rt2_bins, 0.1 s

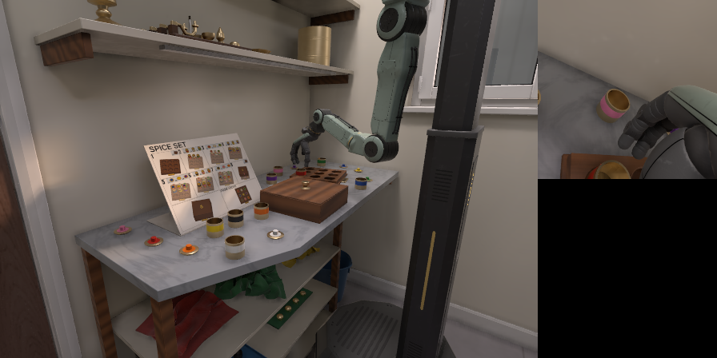R 539 -147 95, 0 0 -100, 95 -31 0, 61, tips 19 15 149, 31 94 150, 8 95 150, -14 50 70. Base. Camera -236 1053 402, 61 -74 -27, -77 -63 0

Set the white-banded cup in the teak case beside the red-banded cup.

0 122 144 135 127 127 137 97 128 128 128 128 128 128 128 128 128 128 127 131 128 128 128
